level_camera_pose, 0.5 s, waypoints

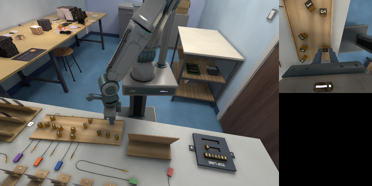R -101 545 402, -1 100 0, -4 0 100, 25. Base. Camera 1381, 4 66 75, 100 -6 0
R475636351499600500496500600025 B500500500

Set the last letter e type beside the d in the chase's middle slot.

R475634350500600500497500600000
